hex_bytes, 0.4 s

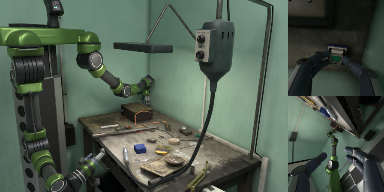R -211 528 994, 15 -1 99, -79 60 13, 45, tips 0 -31 145, 12 30 147, -12 31 147. L 14 597 2029, 1 100 -4, -47 4 88, 28, tips 0 23 145, 12 -22 147, -12 -22 146. Base. Camera 645, 0 25 97, 100 -1 0

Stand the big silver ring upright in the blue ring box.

800800800800800800A34800800800800800800800800800800800800800800800AFF80089381180077780B800761812800800800
